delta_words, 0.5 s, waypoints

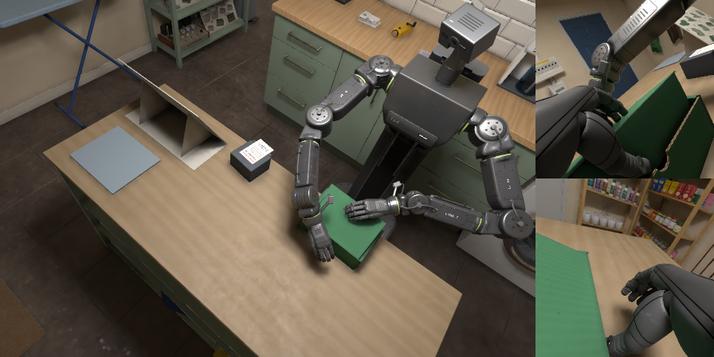R 320 1017 467, 39 92 -6, 19 -14 -97, 58, tips 12 4 105, 18 75 105, 3 75 106, -10 76 102, -23 77 91. L 416 972 592, -52 85 13, 85 48 22, 59, tips 14 -4 105, 18 -76 105, 3 -76 105, -10 -72 102, -23 -72 92. Base. Camera 1918, 9 81 58, 99 -12 0

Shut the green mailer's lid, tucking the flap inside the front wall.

R right 1 tipaway 0 open 5t506495500i500501499m500500500r500500500l499501501 L right 2 down 7 away 2 tipnear 3 ccw 2 tipright 21 open 6t500503500i500498500m500497500r500498500l500497500 B500500500
